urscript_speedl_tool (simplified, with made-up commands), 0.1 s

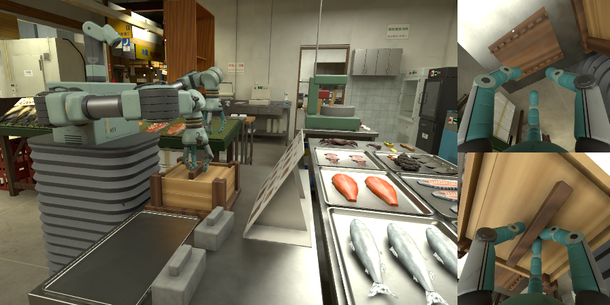R -110 299 969, 8 100 -6, -97 9 22, 22, tips 0 -24 146, 10 13 143, -11 13 143. L -72 207 1269, 0 100 0, -24 0 -97, 45, tips 0 30 147, 26 -15 147, -26 -15 146. Base. Camera 427, 0 24 97, 100 -1 0

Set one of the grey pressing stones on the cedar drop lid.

right: speedl(in_tool([0.000, 0.000, 0.000, 0.00, 0.00, 0.00]), a=5)
right: rq_move(193)
right: set_thumb([0.000, 0.010, 0.000])
right: set_index([0.013, -0.003, 0.005])
right: set_middle([-0.009, -0.003, 0.005])
left: speedl(in_tool([0.000, 0.000, 0.000, 0.00, 0.00, 0.00]), a=5)
left: rq_move(175)
left: set_thumb([0.000, 0.000, 0.000])
left: set_index([0.000, 0.000, 0.000])
left: set_middle([0.000, 0.000, 0.000])
set_base([0.000, 0.000, 0.00])
